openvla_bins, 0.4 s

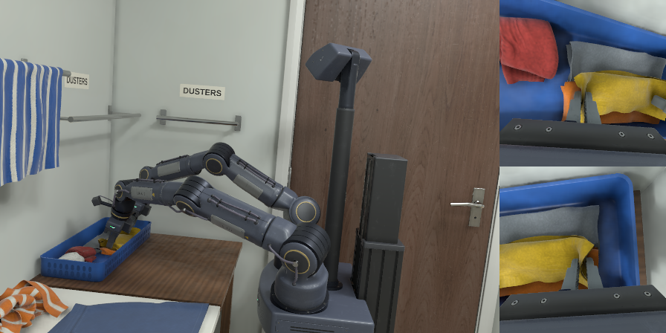R -459 238 1772, -40 91 12, 8 -9 99, 12. L -474 262 1593, -38 83 40, 10 -40 91, 6. Base. Camera 552, 8 -99 -13

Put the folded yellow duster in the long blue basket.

129 124 137 128 128 128 98 128 124 118 128 128 128 96 128 128 128
